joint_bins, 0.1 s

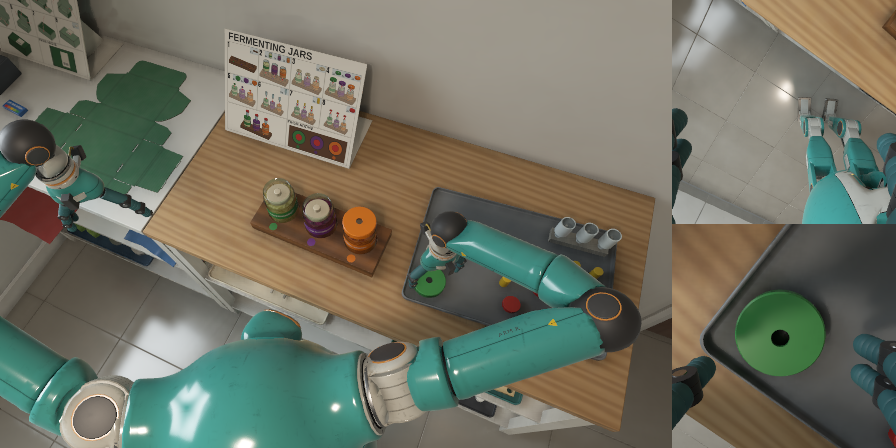R joints 44 109 -49 133 -84 68 -69, 285 -390 69, -1 0 -100, 32 -95 -1, 96, tips 0 -57 145, 12 56 147, -12 56 147. L joints 113 80 -69 102 -63 109 -38, 397 272 341, 0 0 -100, 0 -100 0, 126, tips 0 75 145, 12 -74 147, -12 -74 147. Torso joints 480. Base. Camera -73 -181 1088, 46 1 -89, -11 -99 -7

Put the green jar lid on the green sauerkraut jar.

126 124 126 127 123 127 130 187 128 131 128 128 126 128 128 126 128 128 128 128 128 128 128 128 255 128 128 128 128 128 128 128 128 128 128 128 128 128
